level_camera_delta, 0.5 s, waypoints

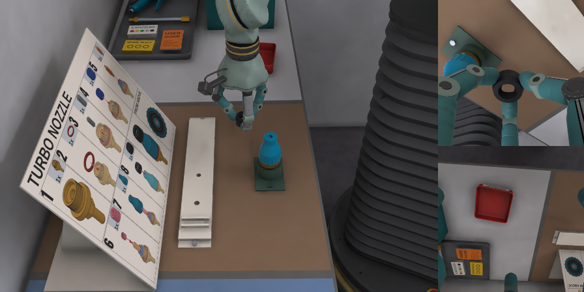R 142 470 1080, 0 100 0, -46 0 -89, 142, tips 0 -82 147, 71 41 147, -71 41 147. L 24 632 767, 0 100 0, -95 -1 33, 26, tips 0 18 145, 21 -11 145, -18 -12 145. Base. Camera 1526, -3 68 73, 100 4 0

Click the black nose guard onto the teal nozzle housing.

R500500500500500500500 L550487452500500499508t500464474i454523457m543527457 B500500500
